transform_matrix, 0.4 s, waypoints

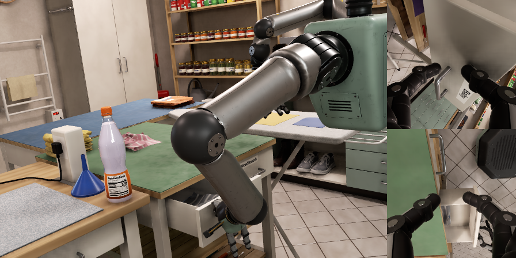R 498 -175 1005, 0 10 -99, -100 0 0, 28, tips 0 -24 145, 23 103 129, 0 22 147, -23 102 129. L 369 244 781, 72 -45 -52, 59 1 81, 25, tips 0 22 145, 23 -103 129, 0 -21 146, -23 -103 129. Base. Camera -382 1098 1347, 68 -70 -24, -73 -67 -10
right matrix: 0.003 -1.000 0.001 0.498 -0.995 -0.002 0.102 -0.175 -0.102 -0.001 -0.995 1.005; gripper: 0.028; thumb: 0.000 -0.024 0.145; index: 0.023 0.103 0.129; middle: 0.000 0.022 0.147; ring: -0.023 0.102 0.129
left matrix: 0.361 0.587 0.725 0.369 0.892 0.010 -0.452 0.244 -0.273 0.809 -0.520 0.781; gripper: 0.025; thumb: 0.000 0.022 0.145; index: 0.023 -0.103 0.129; middle: 0.000 -0.021 0.146; ring: -0.023 -0.103 0.129
base: 0.000 0.000 0.000

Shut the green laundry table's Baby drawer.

right matrix: 0.003 -1.000 0.001 0.498 -0.995 -0.003 0.102 -0.175 -0.102 -0.001 -0.995 1.005; gripper: 0.029; middle: 0.000 0.023 0.147
left matrix: 0.301 0.564 0.769 0.415 0.928 0.012 -0.373 0.244 -0.220 0.826 -0.519 0.781; gripper: 0.029; thumb: 0.000 0.026 0.146; index: 0.023 -0.102 0.130; middle: 0.000 -0.021 0.147; ring: -0.023 -0.102 0.129
